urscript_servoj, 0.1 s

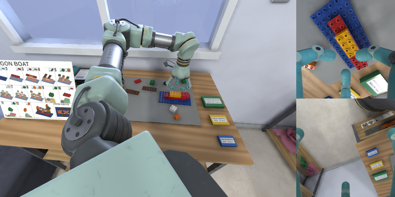R joints 113 35 -79 105 -116 136 114, 425 -153 314, 0 0 -100, 0 100 0, 142, tips 0 -82 147, 71 41 147, -71 41 147. L joints 113 65 -119 100 -113 97 52, 462 424 104, 0 2 -100, 64 77 1, 35, tips 0 26 133, 22 -13 132, -22 -12 132. Torso joints 265. Base. Head 59 46. Camera 66 70 541, 35 60 -72, 86 -51 0
servoj([1.9721, 0.6091, -1.3866, 1.8302, -2.0259, 2.3797, 1.9937]) # right
rq_move(0) # right
set_thumb([0.000, -0.082, 0.147]) # right
set_index([0.071, 0.041, 0.147]) # right
set_middle([-0.071, 0.041, 0.147]) # right
servoj([1.9669, 1.1410, -2.0756, 1.7468, -1.9657, 1.6929, 0.9133]) # left
rq_move(191) # left
set_thumb([0.000, 0.026, 0.133]) # left
set_index([0.022, -0.013, 0.132]) # left
set_middle([-0.022, -0.012, 0.132]) # left
set_torso([0.265])
set_base([0.000, 0.000, 0.0000])
set_head([1.0348, 0.8022])

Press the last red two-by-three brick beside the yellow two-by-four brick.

servoj([1.9734, 1.1371, -2.0750, 1.7433, -1.9642, 1.7039, 0.9078]) # left
set_index([0.023, -0.013, 0.133]) # left
set_middle([-0.023, -0.013, 0.132]) # left
set_base([0.000, 0.000, 0.0001])
